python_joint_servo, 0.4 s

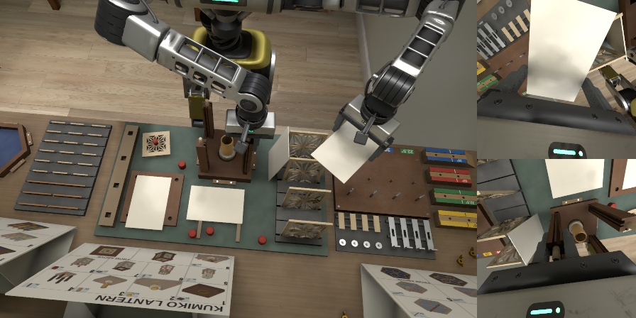R joints 112 -6 -113 77 -62 72 73, 419 90 1027, 1 0 -100, 3 -100 0, 24. L joints 127 70 -123 107 -78 88 -9, 400 354 1058, 0 0 -100, -67 -74 0, 103. Torso joints 455. Base. Camera 822 78 1746, -45 -1 -89, -8 100 3
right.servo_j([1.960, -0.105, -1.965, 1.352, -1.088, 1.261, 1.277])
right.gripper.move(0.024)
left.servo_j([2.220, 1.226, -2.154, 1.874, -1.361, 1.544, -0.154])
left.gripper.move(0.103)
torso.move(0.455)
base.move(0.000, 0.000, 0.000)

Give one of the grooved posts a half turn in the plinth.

right.servo_j([1.925, -0.083, -1.895, 1.348, -1.144, 1.320, 0.800])
right.gripper.move(0.001)
left.gripper.move(0.092)
